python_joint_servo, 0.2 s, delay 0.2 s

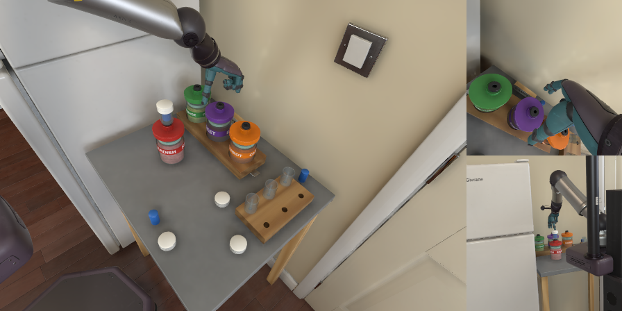R joints -16 48 -42 80 50 31 -29, 689 -105 190, -4 -2 -100, 97 -24 -3, 96, tips 15 -12 123, 24 106 124, 6 106 125, -10 40 66, -22 39 59. Torso joints 703. Camera 171 -468 630, 58 34 -74, 57 -82 7
arm.servo_j([-0.286, 0.835, -0.735, 1.404, 0.868, 0.540, -0.500])
arm.gripper.move(0.096)
arm.move_thumb(0.015, -0.012, 0.123)
arm.move_index(0.024, 0.106, 0.124)
arm.move_middle(0.006, 0.106, 0.125)
arm.move_ring(-0.010, 0.040, 0.066)
arm.move_little(-0.022, 0.039, 0.059)
torso.move(0.703)

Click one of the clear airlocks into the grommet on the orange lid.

arm.servo_j([-0.191, 0.835, -0.734, 1.398, 0.878, 0.540, -0.515])
arm.gripper.move(0.063)
arm.move_thumb(0.015, 0.008, 0.124)
arm.move_index(0.024, 0.081, 0.125)
arm.move_middle(0.006, 0.085, 0.125)
arm.move_little(-0.022, 0.039, 0.060)
